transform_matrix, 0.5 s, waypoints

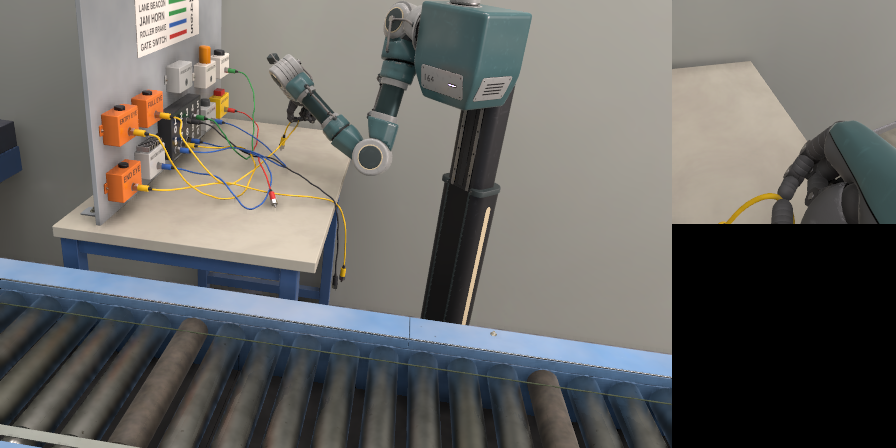R 185 -453 982, -1 -39 -92, -100 0 1, 0, tips 18 37 107, 19 52 108, 6 45 63, -11 43 56, -22 42 51. Base. Camera 1139 988 1486, -56 -71 -43, -81 58 9
matrix: 0.006 -1.000 -0.006 0.185 -0.923 -0.003 -0.385 -0.453 0.385 0.008 -0.923 0.982; gripper: 0.000; thumb: 0.018 0.037 0.107; index: 0.019 0.052 0.108; middle: 0.006 0.045 0.063; ring: -0.011 0.043 0.056; little: -0.022 0.042 0.051
base: 0.000 0.000 0.000

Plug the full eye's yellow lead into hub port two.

matrix: -0.275 -0.953 -0.129 0.160 -0.875 0.303 -0.377 -0.446 0.399 0.009 -0.917 0.932; thumb: 0.018 0.043 0.104; index: 0.021 0.047 0.105; little: -0.021 0.042 0.051
